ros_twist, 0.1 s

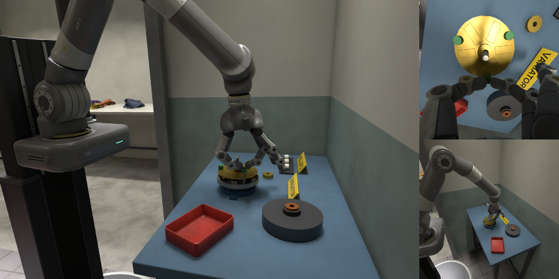R 574 137 90, 6 3 -100, 85 52 7, 6, tips 0 -17 159, 30 99 175, 0 12 161, -30 99 175. Base. Camera 781 -529 361, -41 87 -26, 91 41 -4

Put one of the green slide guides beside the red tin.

twist: {linear: {x: 0.000, y: 0.000, z: 0.000}, angular: {x: 0.00, y: 0.00, z: 0.00}}
gripper: {position: 0.000}
thumb: {thumb_x: 0.000, thumb_y: 0.000, thumb_z: 0.000}
index: {index_x: 0.000, index_y: 0.000, index_z: 0.000}
middle: {middle_x: 0.000, middle_y: 0.000, middle_z: 0.000}
ring: {ring_x: 0.000, ring_y: 0.000, ring_z: 0.000}
cmd_vel: {linear: {x: 0.000, y: 0.000}, angular: {z: 0.00}}
